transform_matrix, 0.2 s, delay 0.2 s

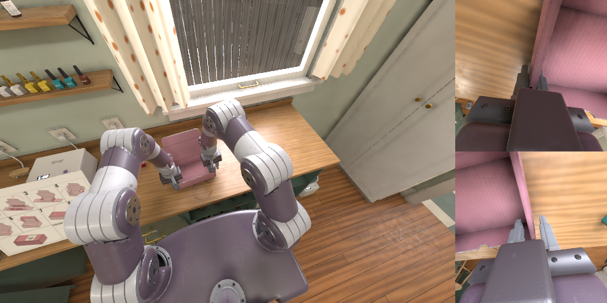R 446 -80 62, 0 -3 -100, 8 -100 3, 32. L 432 131 23, 1 3 -100, 8 -100 -3, 14. Base. Camera 10 -22 813, 55 -18 -81, -31 -95 0
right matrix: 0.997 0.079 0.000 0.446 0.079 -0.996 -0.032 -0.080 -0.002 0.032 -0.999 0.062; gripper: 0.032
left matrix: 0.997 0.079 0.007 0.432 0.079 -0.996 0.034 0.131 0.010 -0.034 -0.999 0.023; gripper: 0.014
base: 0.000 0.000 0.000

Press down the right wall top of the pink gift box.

right matrix: 0.997 0.079 -0.004 0.448 0.079 -0.997 -0.012 -0.087 -0.005 0.012 -1.000 0.090
left matrix: 0.997 0.080 0.001 0.432 0.079 -0.995 0.054 0.131 0.005 -0.054 -0.999 0.018; gripper: 0.004
